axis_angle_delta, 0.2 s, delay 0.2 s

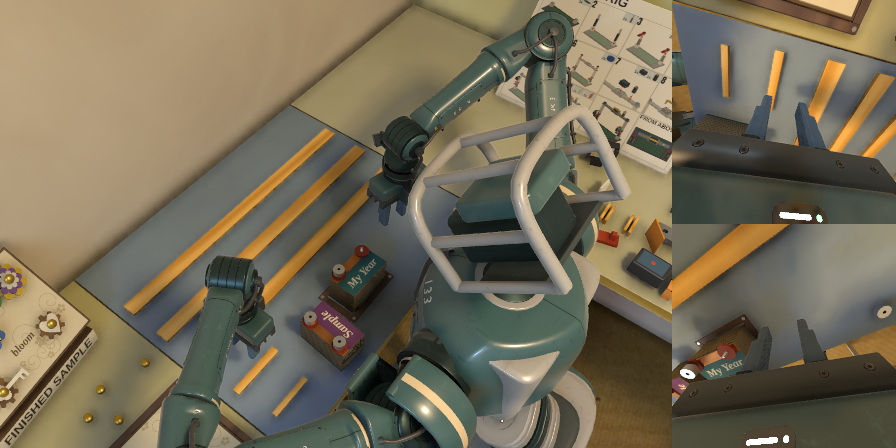R 314 -154 88, 1 1 -100, -26 -96 -1, 35. L 352 240 85, 0 0 -100, 100 0 0, 32. Base. Camera -52 549 1055, 36 -50 -79, -79 -61 3

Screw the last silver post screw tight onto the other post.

right position: -0.3 -9.3 -2.0; rotation: -0.02 0.00 1.00 37.4
left position: 0.0 0.0 0.0; rotation: 0.41 0.49 -0.77 0.1
base: 0.0 0.0 0.0
